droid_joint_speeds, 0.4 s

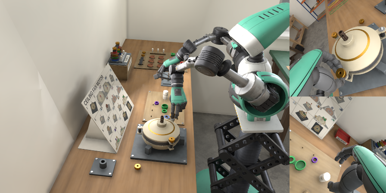R joints 105 76 -91 135 63 -73 62, 448 -215 150, 0 1 -100, 100 1 0, 56, tips 15 11 124, 24 82 125, 7 82 126, -10 40 66, -21 39 60. L joints 134 9 -129 104 118 -93 173, 409 94 109, 0 1 -100, 16 -99 -1, 18, tips 16 -30 124, 24 -65 126, 6 -62 124, -10 -43 56, -22 -42 51. Torso joints 232. Base. Camera 455 1283 926, 7 -85 -52, -99 -10 3

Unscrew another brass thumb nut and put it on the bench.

[0.00, 0.00, 0.00, 0.00, 0.00, 0.00, 0.00, 0.42, 0.000, 0.000, 0.000, 0.000, 0.000, 0.000, 0.000, 0.000, 0.000, 0.000, 0.000, 0.000, 0.000, 0.000, 0.000, 0.04, 0.02, 0.03, 0.01, 0.02, -0.04, -0.02, 0.96, 0.000, 0.000, 0.000, 0.000, 0.000, 0.000, 0.000, 0.000, 0.000, 0.000, 0.000, 0.000, 0.000, 0.000, 0.000, 0.000, 0.000, 0.000, 0.000]
